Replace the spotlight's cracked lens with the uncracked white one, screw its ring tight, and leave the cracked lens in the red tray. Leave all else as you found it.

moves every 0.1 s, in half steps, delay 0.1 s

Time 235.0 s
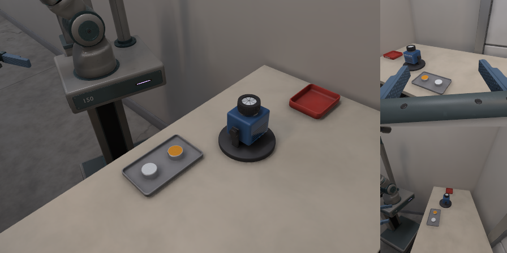C541 R391587401594506466466494406110e367516470

hold
R504500500500500502500
R510502497502500504500
R520504496507502509500
R529506492512502515500
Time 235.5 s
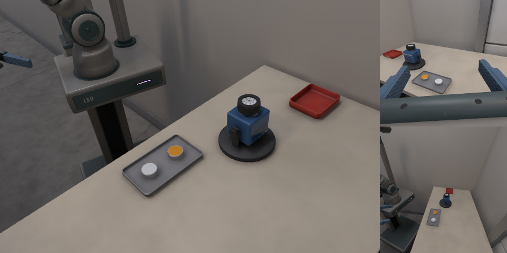C541 R393588401593510466466496406110e369515470

R541508489515504520500
R551510486517504524497
R559510485522506528500
R560512483522506530496
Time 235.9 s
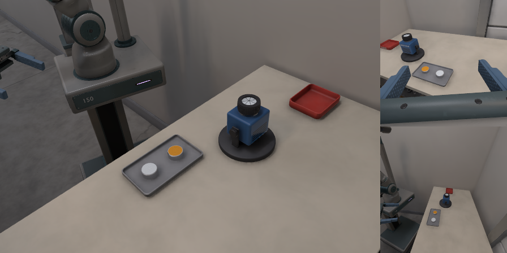C541 R403590397589531466464503407107e381510474

R564512482522508528500
R569512484521508526500
R574512483521510524500
R582512482521512522497
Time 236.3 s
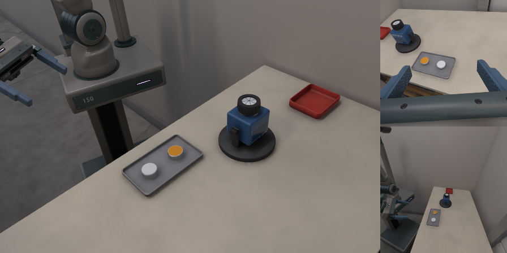C541 R416592394580550468458510410105e390507477

R589512483519512520500
R595510484518512518500
R597510488518512518500
R598512492519510520497
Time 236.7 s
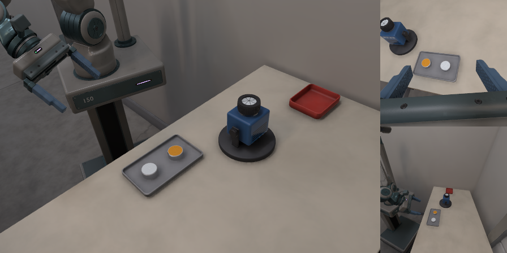C541 R439595389568567471448517417102e400506480

R600512496519506522500
R601512500519502524500
R599512504517498524500
R600512508515496524497
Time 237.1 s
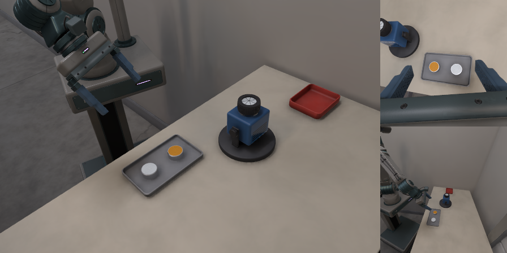C541 R461598389555582481443519420099e403507473

R600510512513494525500
R599510516513492525500
R597510520511492525500
R595510523509492523497
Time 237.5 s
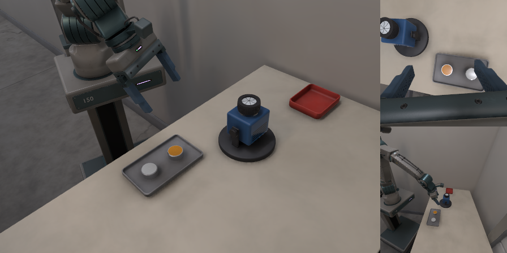C541 R482601392539592493445517418096e412511462

R596510527507492523500
R596510528505492524500e567532457
R595510533503492524500e577534470
R593510535503492522500e594534491
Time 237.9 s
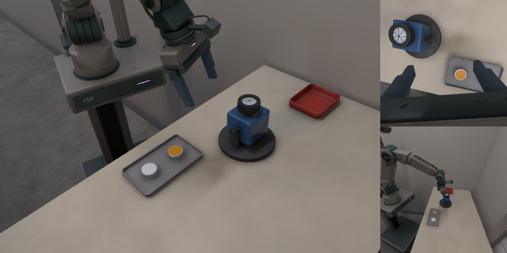C541 R503603397522598499448511415093e427518453

R591508539501492522500e604534507
R589508539501494522497e605538517
R577508537500494518500e598538526
R564506532498494514500e582536530
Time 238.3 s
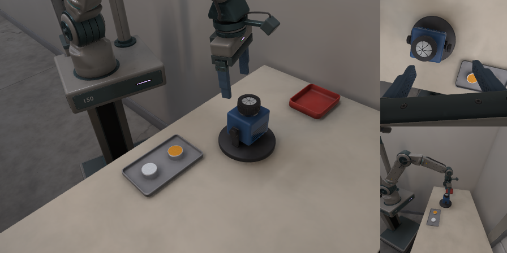C541 R522605405506600501451504413090e449526456

R545502525497496510500e559528525
R528502517499498506500e538520515
R515502508500500504500e521512507
hold
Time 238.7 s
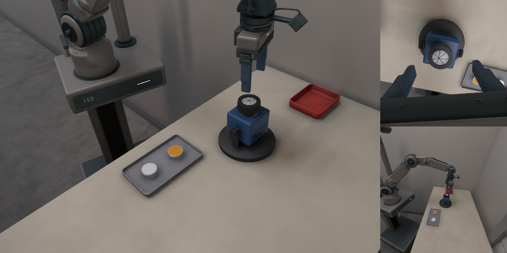C541 R530605409500600500453500412090e459531459

hold
hold
hold
hold
R498510502500504500497e505498509
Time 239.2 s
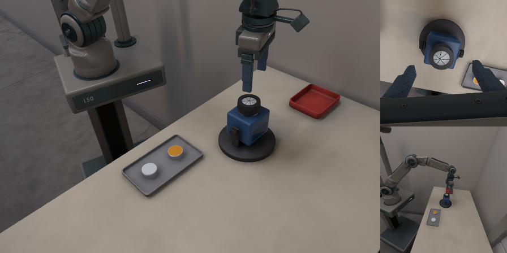C541 R530605409500600500452500412090e459531459

R495524505500508500492e513500521
R493544511500514500500e522502536
R492558513500520500493e532508544
R493562511500522500500e533512540
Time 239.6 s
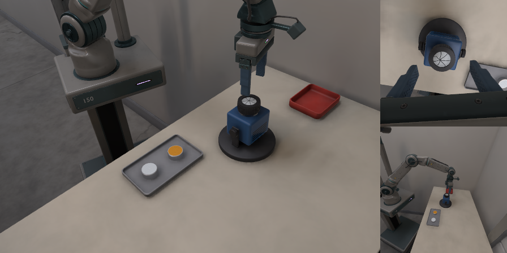C541 R529611410500600500447500415082e462531463

R495560507500518500494e530516531
R494554503e527516521
R496546502500502500500e524518515
R500532502e518514512
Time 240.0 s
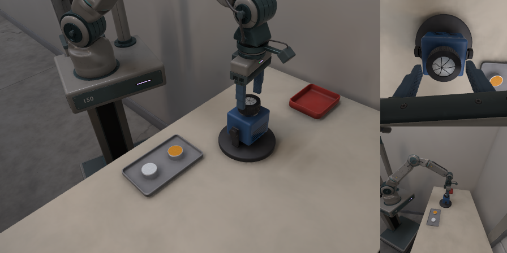C541 R527625412500600500437500422069e470535471

R500520500e513510508
hold
R500502500500500500497
R500500500500502500497
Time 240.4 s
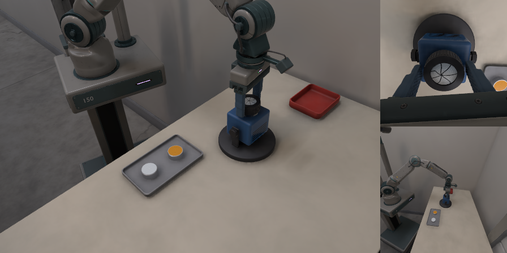C541 R528628412500600500437500422069e472536472

R500500500500500500478
hold
hold
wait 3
R500500500500478500500
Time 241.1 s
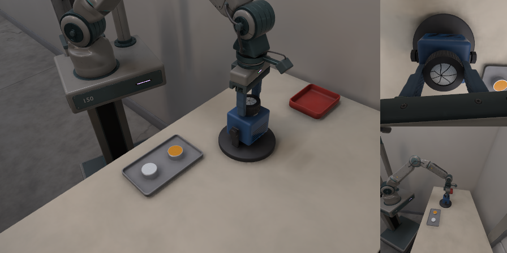C541 R528628411500600500437500423056e472536472

R500498500500452500500
R500498500500422500500
R500498500500402498500
R500498500500394498500
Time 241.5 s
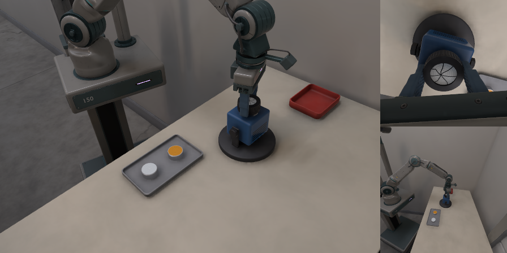C541 R527629411500600500474500403056e469535469

R502498502500392500500
R502498502498392500500
R500498502498392498500
R500498502500392500500
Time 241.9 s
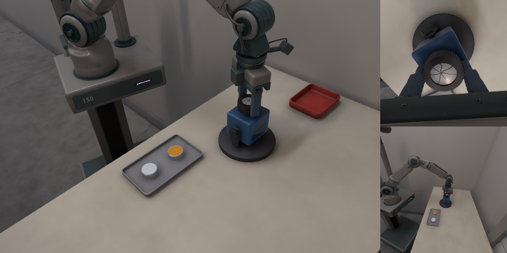C541 R527629411500600500543500410056e467534465

R500498502498392500500
R500498502498392498500
R500496504500392500500
R500496504500392500500
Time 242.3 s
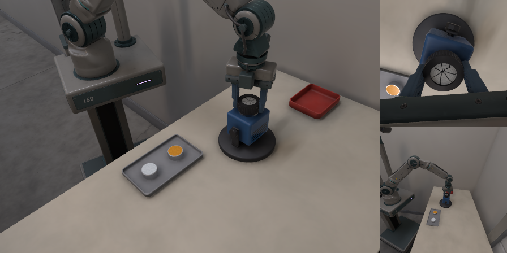C541 R528629411500600500598500479056e462533458

R499496504500392500500
R499496504500392500500
R499496504500392500500
R498494502498392500500
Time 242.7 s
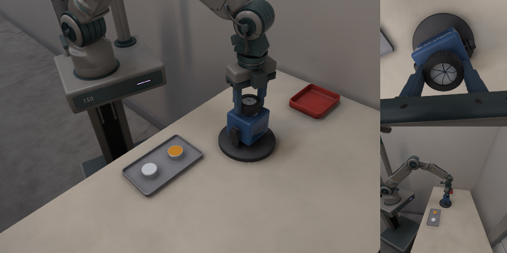C541 R528629411500600500588500547056e459533455

R498494502498394500500
R496494502498394500500
R496494502498392500500
R496494502498392500500
